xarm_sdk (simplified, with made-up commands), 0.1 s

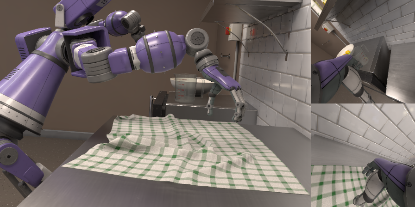R 202 -766 973, -1 2 -100, 22 -98 -2, 73, tips 15 3 124, 21 91 125, 4 91 125, -12 91 122. L 475 -96 1074, 0 0 -100, -100 0 0, 96, tips 15 12 123, 21 -106 124, 4 -106 125, -13 -107 122. Camera -613 -1390 1144, 66 74 -15, 75 -66 6
right.set_servo_cartesian([201.8, -766.4, 973.2, -178.8, 0.4, 12.7])
right.set_gripper_position(644)
right.move_thumb(15.2, 3.0, 124.2)
right.move_index(21.0, 90.8, 125.2)
right.move_middle(3.9, 90.7, 125.0)
right.move_ring(-12.4, 90.9, 121.6)
left.set_servo_cartesian([475.5, -95.8, 1073.5, 180.0, 0.0, -89.9])
left.set_gripper_position(850)
left.move_thumb(15.1, 12.0, 123.1)
left.move_index(21.1, -105.7, 124.2)
left.move_middle(4.0, -106.2, 125.3)
left.move_ring(-12.5, -106.9, 121.6)

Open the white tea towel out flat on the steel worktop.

right.set_servo_cartesian([245.1, -733.6, 970.5, -177.7, 0.5, 16.3])
right.set_gripper_position(649)
right.move_thumb(15.3, 2.5, 124.1)
right.move_index(20.9, 90.8, 125.0)
right.move_middle(4.0, 90.9, 125.0)
right.move_ring(-12.4, 91.1, 121.6)
left.set_servo_cartesian([475.4, -95.7, 1073.6, 180.0, 0.0, -89.9])
